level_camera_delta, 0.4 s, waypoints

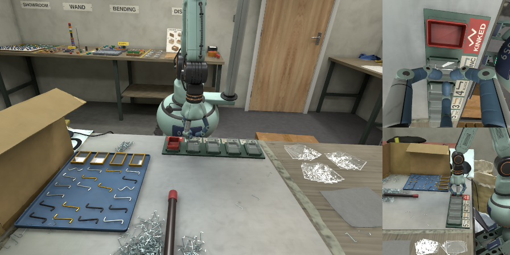R 22 431 776, 0 100 2, 43 -2 90, 18, tips 0 -17 132, 14 8 132, -16 9 133. Base. Camera 488, 2 45 89, 100 -4 0

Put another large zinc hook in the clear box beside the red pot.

R430487446500549501499t500500501i500500500m501499500
